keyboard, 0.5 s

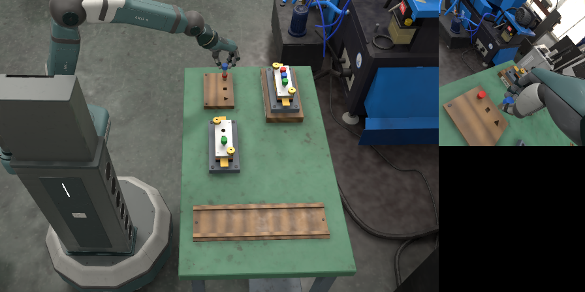R 24 1030 1133, -1 100 0, 95 1 30, 13, tips 15 33 125, 24 60 126, 6 62 125. Base. Camera 1171, 1 80 60, 100 -1 0

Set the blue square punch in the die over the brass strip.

> x13 B -34 0 0.0
